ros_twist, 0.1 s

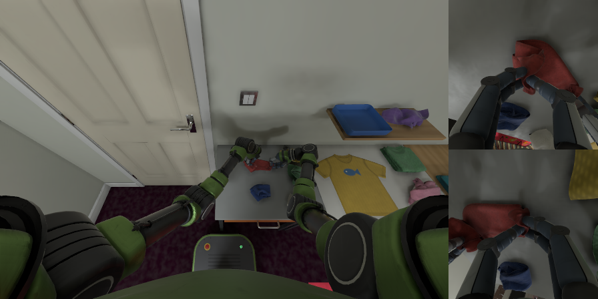R 573 -312 828, 8 33 -94, -22 -91 -34, 0, tips 0 -5 145, 12 7 146, -12 7 146. L 572 -166 862, 0 -1 -100, 46 -89 0, 0, tips 0 12 144, 12 -2 146, -12 -3 146. Base. Head 0 55. Camera 107 -2 1668, 57 0 -82, 0 -100 0

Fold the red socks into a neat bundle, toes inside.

right_twist: {linear: {x: 0.000, y: 0.000, z: 0.000}, angular: {x: 0.00, y: 0.00, z: 0.00}}
right_gripper: {position: 0.000}
right_thumb: {thumb_x: 0.000, thumb_y: 0.000, thumb_z: 0.000}
right_index: {index_x: 0.000, index_y: 0.000, index_z: 0.000}
right_middle: {middle_x: 0.000, middle_y: 0.000, middle_z: 0.000}
left_twist: {linear: {x: 0.019, y: -0.032, z: -0.042}, angular: {x: -0.01, y: -0.08, z: -0.02}}
left_gripper: {position: 0.000}
left_thumb: {thumb_x: 0.000, thumb_y: 0.000, thumb_z: 0.000}
left_index: {index_x: 0.000, index_y: 0.000, index_z: 0.000}
left_middle: {middle_x: 0.000, middle_y: 0.000, middle_z: 0.000}
cmd_vel: {linear: {x: 0.000, y: 0.000}, angular: {z: 0.00}}
head: {pan: 0.00, tilt: 0.00}
